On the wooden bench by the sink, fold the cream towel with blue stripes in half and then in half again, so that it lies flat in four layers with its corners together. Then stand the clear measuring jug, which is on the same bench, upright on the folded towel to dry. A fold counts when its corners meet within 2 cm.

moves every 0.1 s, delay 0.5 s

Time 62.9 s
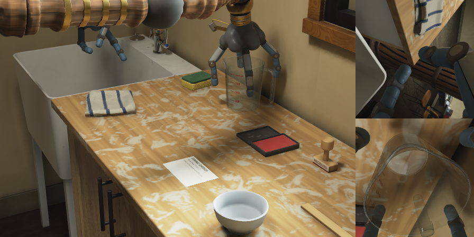C524 R553660677512598513599488504164t500408679i592500679m500592679r408500679e491580577 L430655740514557419576442472023t500521679i646500657m500478679r355500657e420565704

hold
hold
L506506488498501500500
L514513477496501499500
L517516472495501498500e505517495
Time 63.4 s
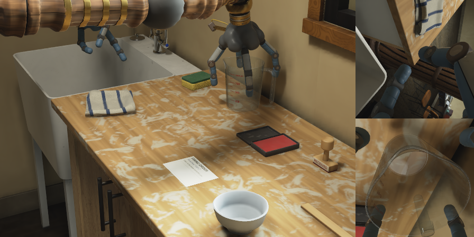C524 R553660677512598513599487505164t500408679i592500679m500592679r408500679e492580577 L430655741514557419576442472023t500521679i646500657m500478679r355500657e420565704

L516515473495501498500e503516497
L516515473495501498500e503516496
L515514475495501498500e502515495
L509507484e501512498
L502501494
hold
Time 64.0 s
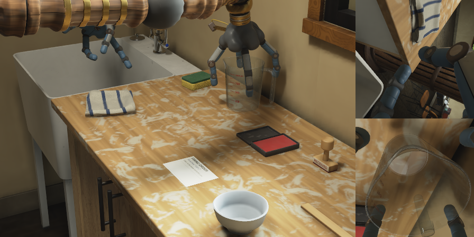C524 R553660677512598513599488504164t500408679i592500679m500592679r408500679e492579577 L436660733513553416575439474023t500521679i646500657m500478679r355500657e423569701

hold
hold
hold
hold
L500498497
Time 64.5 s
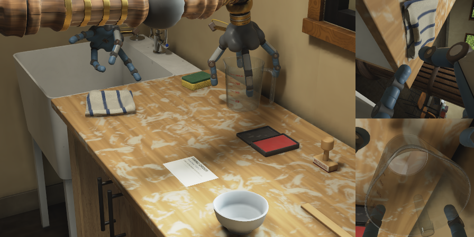C524 R553660677512598513599488504164t500408679i592500679m500592679r408500679e492579577 L442666724513547413573436477023t500521679i646500657m500478679r355500657e425573699

hold
hold
hold
L499493498505501498500t500506500m500495500
L499488496511503495500t500507500m500493500
L500485494515506492500
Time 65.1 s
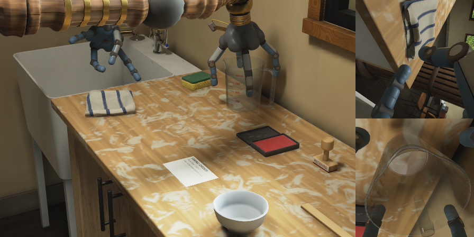C524 R553660677512598513599488504164t500408679i592500679m500592679r408500679e492579577 L442666724514547413573436477023t500521679i646500657m500478679r355500657e425573698

L499485493516508491500e517470473
L499486494518511490500e516469471
L499487494519513489500
L500488493519516489500
L500488491520519488500
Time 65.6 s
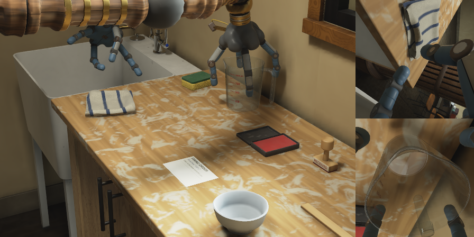C524 R553660677512599512599488504164t500408679i592500679m500592679r408500679e492579577 L442663723514556418569435468033t500527679i646500657m500474679r355500657e429568694

L500490490521522488500e513474455
L500491489521525489500e511475453
L500492489521528490500e509479452
R498499498 L499494489521530491500e508485449
L499496488520532492500e511503442
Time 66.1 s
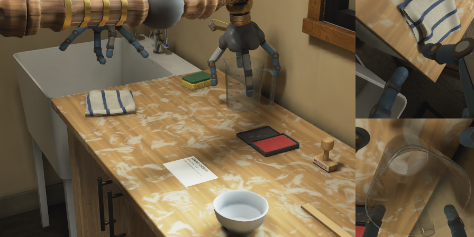C524 R553660677512599513599488504164t500408679i592500679m500592679r408500679e492580577 L442658721510579439544442432037t500528679i646500657m500471679r355500657e439549676

L500497487519534494500
L500499487517536496500
L500500488515538498500e500498458
L499502488512539499500e499499466
L499504488508539499500e499501475
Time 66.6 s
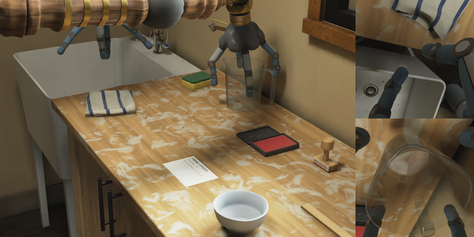C524 R553660677512599513599488504164t500408679i592500679m500592679r408500679e492579577 L442654717505596472491472404037t500528679i646500657m500471679r355500657e446535650

L499505489504540500500e502513479
L499506489501540500500e504519484
L499507489500540500500e502510492
L499507489499540500500
L498507489498539499500
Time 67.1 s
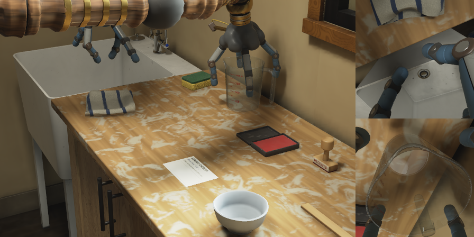C524 R553660677512598513599488504164t500408679i592500679m500592679r408500679e492579577 L442655712500600498428499431037t500528679i646500657m500471679r355500657e449534623

L498508489498538498500e501501503
L499508490498537498500e501500504
L499508490498536498500e501500505
L498507491498534498500e501501505
L498507491499532498500e501503503
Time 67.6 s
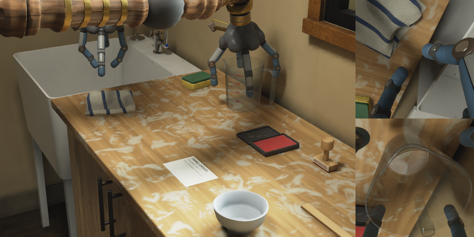C524 R553660677512598513599488504164t500408679i592500679m500592679r408500679e492580577 L443659706500600499400500501037t500528679i646500657m500471679r355500657e449537616

L498506492499530497500e502507501
L499506492499528497500e504518494
L499506493499525498500e504519494
L499505494499521498500e503512498
L499502496500512498500e501504501
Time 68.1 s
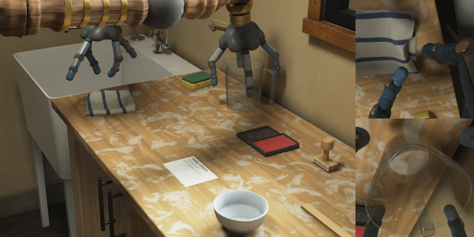C524 R553660677512598513599488504164t500408679i592500679m500592679r408500679e492579577 L443664701502600495423505564037t500528679i646500657m500471679r355500657e449536617

Le501504500
L499499499500500500500
hold
L500501499
L500511495500498500500
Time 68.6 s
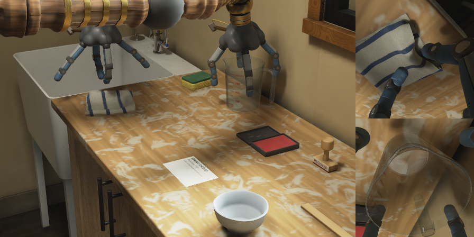C524 R553660677512598513599488504164t500408679i592500679m500592679r408500679e492580577 L443667697503600492461509592037t500528679i646500657m500471679r355500657e450541615

L501520490500496500500
L501521489500496500500e503515499
L501516492e502510501
L500511494500499500500
L500508495
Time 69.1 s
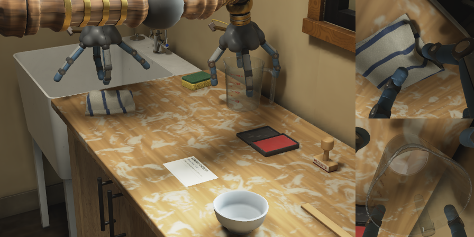C524 R553660677512598513599488504164t500408679i592500679m500592679r408500679e492579577 L443668697503600492462509592037t500528679i646500657m500471679r355500657e450541614

L500504497
L499501499
hold
hold
hold
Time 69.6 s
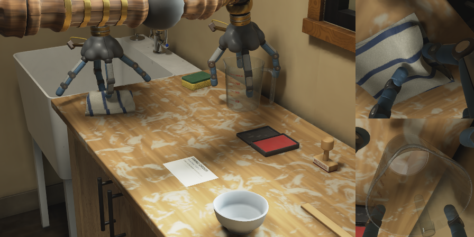C524 R553660677512598513599488504164t500408679i592500679m500592679r408500679e492580577 L444677692503600492457509590037t500528679i646500657m500471679r355500657e451547613

hold
L498499500
hold
L499500500
L499500500
hold
Lt500496500m500503500
L499499499t500494500m500505500
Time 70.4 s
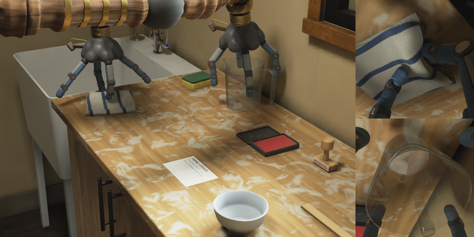C524 R553660677512598513599488504164t500408679i592500679m500592679r408500679e492580577 L444678692503600492457509590037t500528679i646500657m500471679r355500657e452548613

L500499498
L500499497t500494500m500505500
Lt500494500m500505500
L500499498t500494500m500505500
L500499498t500494500m500506500
L500500497t500494500m500506500
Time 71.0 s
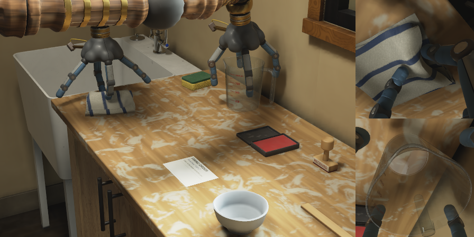C524 R553660677512598513599488504164t500408679i592500679m500592679r408500679e492580577 L444678692503600492457509590032t500525679i646500657m500473679r355500657e452548613

Lt500494500m500506500
L499499498t500494499m500506499
L500499498t500494499m500506499
L500499497t500494499m500506499
Lt500495500m500506500
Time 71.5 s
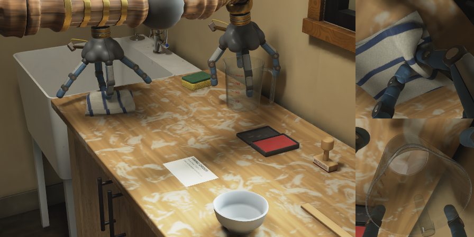C524 R553660677512598513599488504164t500408679i592500679m500592679r408500679e492580577 L445678691503600492457509590016t500516679i646500657m500480679r355500657e451548612

Lt500494501m499507499
L499500499t500493500m499510499
Lt500494496i499500501m499510495
Lt500488494i495500504m500519490r503500503
Lt500482490i492500506m500526484r506500505
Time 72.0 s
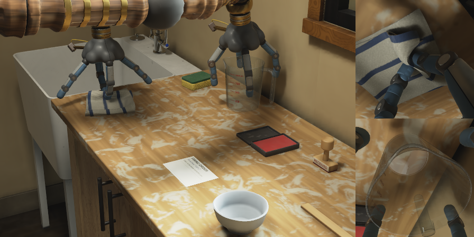C524 R553660677512598513599488504164t500408679i592500679m500592679r408500679e492580577 L445678691503600492457509590004t500509679i646500657m500486680r355500657e451547611

Lt500480491i492500506m500527484r508500506
Li492500506r508500506
Li492500506r508500506
Li492500505r508500505
Li492500505r508500505
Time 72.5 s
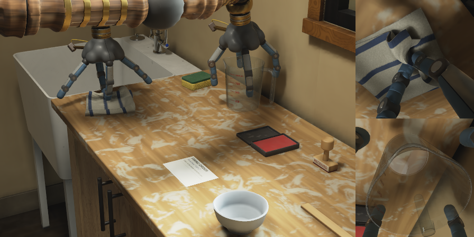C524 R553660677512598513599488504164t500408679i592500679m500592679r408500679e492580577 L445678690503600492457509590001t500508682i645500658m500487682r355500658e451547611

Li492500505r508500505
L499498500i493500504r507500504
L499493500i493500504r507500504
L499488500i493500504r507500504
L499484500i494500503e498489501
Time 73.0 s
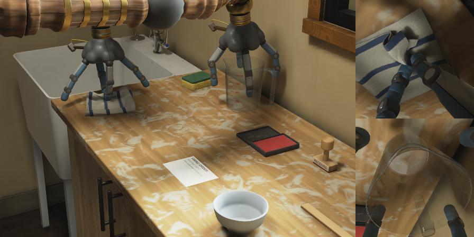C524 R553660677512598513599488504164t500408679i592500679m500592679r408500679e492580577 L445678690503600492457509590000t500505682i633500667m500485683r366500667e451547611

L499481501i494500503r505500503
L499480501r505500503
L499485501i497500502
L499493501r503500502
hold
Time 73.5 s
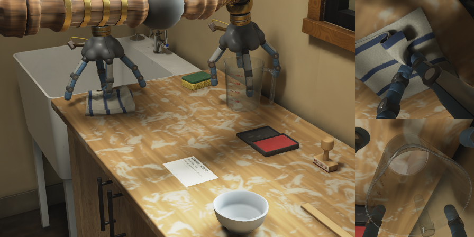C524 R553660677512598513599488504164t500408679i592500679m500592679r408500679e492580577 L445675690503600492457509590000t500505682i622500673m501485683r377500673e451546610

hold
L499499499
hold
hold
L499501500t500488493i508500496m500522487r492500496
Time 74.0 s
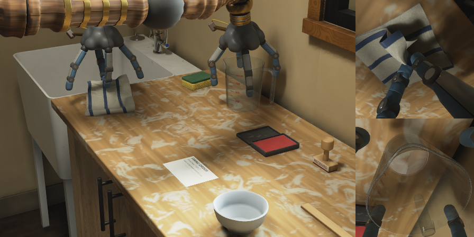C524 R553660677512598513599488504164t500408679i592500679m500592679r408500679e492580577 L445668691503600492457509590000t500505682i616500677m500485683r383500677e449540609

L499503500t500501498i519500489m500510492r480500488
L499503500t500504497i523500486m499502495r478500487
L499502499t500507497i520500487m499500496
L499501499t500509497i514500490m499500497r486500489
Lt500508498i509500493
Lt500503500r493500494
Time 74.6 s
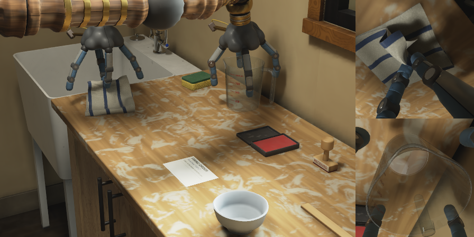C524 R553660677512598513599488504164t500408679i592500679m500592679r408500679e492580577 L445668691503600492457509590001t500506682i617500677m501485683r383500677e450540609

Lt500499501m500500501
Lt500497501
hold
hold
L498498507493500499500t500505500m500495500
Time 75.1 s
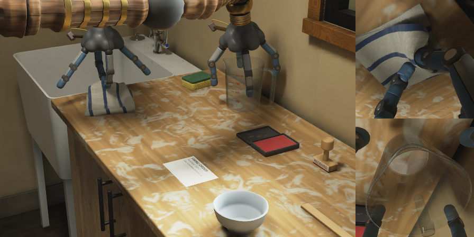C524 R553660677512598513599488504164t500408679i592500679m500592679r408500679e492580577 L445669691503600492457509590009t500516678i644500659m500487678r357500660e450541609

L497497515485501498500t500510500m500490500e507500557
L497497521482501497500e505502570
L498498522481501498500e502507569
L497499520481501498500
L497500519482500497500
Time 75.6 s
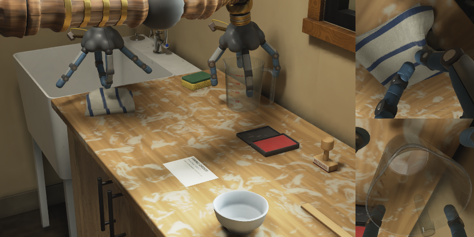C524 R553660677512598513599488504164t500408679i592500679m500592679r408500679e492580577 L445669691503600492457509590008t500514679i646500658m500486679r354500657e450541609

L497502518482500497500
L498504518482501498500
L499506519482501498500
L498507520483500497500e482531560
L497507519483500497500e478531558
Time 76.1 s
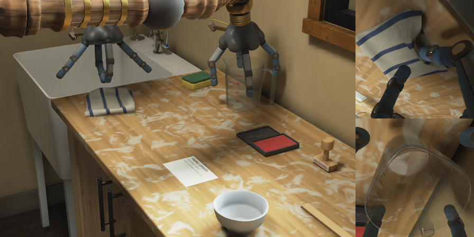C524 R553660677512598513599487504164t500408679i592500679m500592679r408500679e492580577 L444668700507592461460538583027t500524679i646500658m500477679r354500657e450543642

L498506517484500497500
L499503510490500498500
L499500502
hold
hold
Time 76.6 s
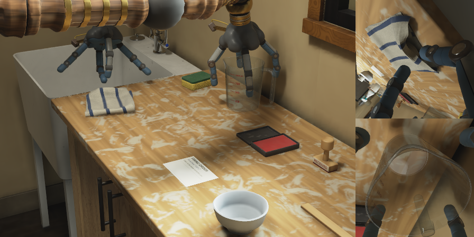C524 R553660677512598513599487504164t500408679i592500679m500592679r408500679e492580577 L443670710511573433464566566027t500524679i646500658m500476679r354500657e442555673

hold
hold
L500498492507497502500t500505500m500494500
L502496484515494503500t500511500m500489500
L504495479518494503500m500489500
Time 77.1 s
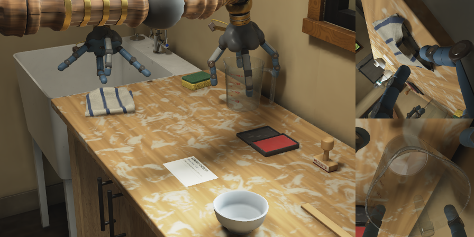C524 R553660677512598513599487504164t500408679i592500679m500592679r408500679e492579577 L442672714513562422467576555027t500524679i646500658m500476679r354500657e435564686

L503495479518494504500
L502496481518494504500e515477448
R498499499 L502496482518494504500e512479447
L503496482518494504500e510483443
L503497481518494504500e507487443
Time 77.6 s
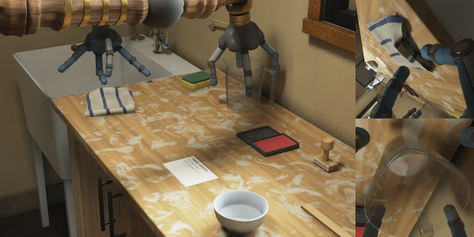C524 R552660678512599512599488505164t500408679i592500679m500592679r408500679e492579577 L443672712515570430462569561036t500528679i646500658m500472679r354500657e440558678

L502497482518495504500
L502499483517494505500
L503505483516494505500
L503512484514495505500
L502516489511496505500e500516465
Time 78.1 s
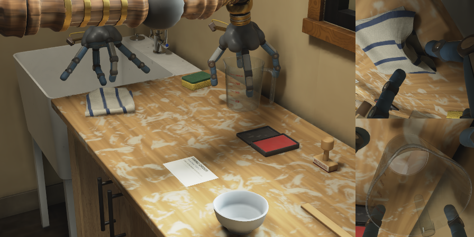C524 R553660677512599513599488504164t500408679i592500679m500592679r408500679e492580577 L445671703515590459448543574050t500535679i646500658m500465679r354500657e449544649

L500517494507497504500
L497512496504499503500
L495504494
L494499493
L494499493501500500500
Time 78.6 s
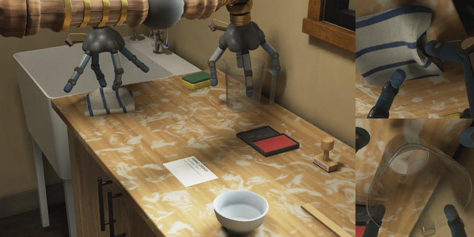C524 R553660676512599513599488504164t500408679i592500679m500592679r408500679e492580577 L447673695508599489437514576050t500535679i646500658m500465679r354500657e451543618

L494500493
L495500493
L496500496500500501500
L498501498501500501500
L499501499501500501500
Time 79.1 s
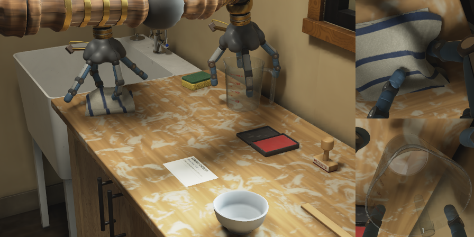C524 R553660677512598513599488504164t500408679i592500679m500592679r408500679e492579577 L446678692503600496435505576050t500535679i646500658m500465679r354500657e451547610

L499501499
hold
hold
hold
hold
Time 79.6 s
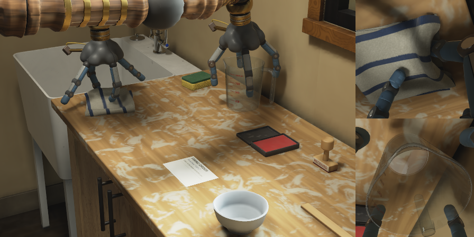C524 R553660677512598513599488504164t500408679i592500679m500592679r408500679e492579577 L444679690502600498435503576050t500535679i646500658m500465679r354500657e451547607

hold
Lt500501500
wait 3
L499500500
L499501500
hold
hold
Lt500501501
L499501499
hold
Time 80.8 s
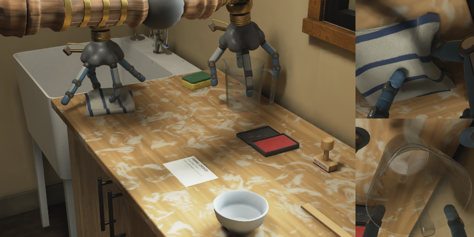C524 R553660677512598513599488504164t500408679i592500679m500592679r408500679e492579577 L444679690502600498434503576050t500535679i646500658m500465679r354500657e451548606

hold
L498501501t500507501m500494500
Lt500511501m500492500
L497501502t500513501
L497501502t500511501
L496501502t500508501
L497501502t500506501e502502507
Lt500504501m500501500e501501506
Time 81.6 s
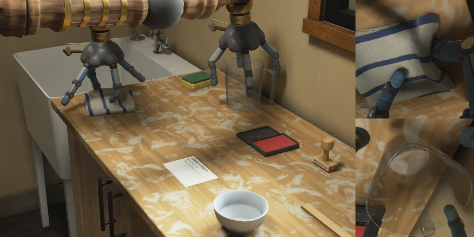C524 R553660677512598513599488504164t500408679i592500679m500592679r408500679e492580577 L444679690501600498435502576051t500535679i646500658m500464679r354500657e451548606

L498501501t500496499i499500501m500507498r502500502
Lt500491497i495500504m500514495r506500505
Lt500488496i491500507m500517493r510500508
Lt500501502i502500498m500494502r498500498
Lt500506504
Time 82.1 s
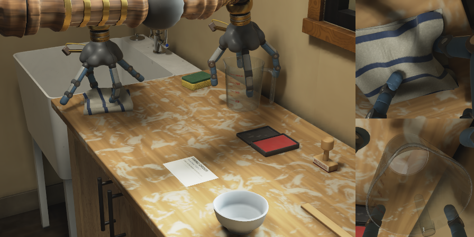C524 R553660677512598513599488504164t500408679i592500679m500592679r408500679e491579577 L443680691501600498435502576067t500545678i646500658m500458679r354500657e451548607

Lt500508504
Lt500507503
Lt500506502
Lt500506502
Lt500506502
